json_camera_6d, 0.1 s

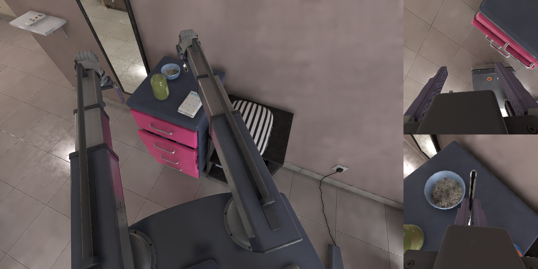R -102 -422 1004, -18 -8 98, 95 -26 16, 6. L -432 -158 900, 0 52 85, 95 -26 16, 80. Camera 795, 0 -52 -85
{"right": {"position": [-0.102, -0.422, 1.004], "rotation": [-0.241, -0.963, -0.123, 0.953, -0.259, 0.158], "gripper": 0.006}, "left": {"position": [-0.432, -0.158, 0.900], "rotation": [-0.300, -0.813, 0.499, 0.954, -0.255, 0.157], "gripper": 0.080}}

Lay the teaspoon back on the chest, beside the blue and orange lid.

{"right": {"position": [-0.076, -0.419, 1.024], "rotation": [-0.204, -0.979, 0.020, 0.972, -0.200, 0.124], "gripper": 0.000}, "left": {"position": [-0.432, -0.158, 0.900], "rotation": [-0.300, -0.813, 0.499, 0.954, -0.255, 0.157], "gripper": 0.080}}
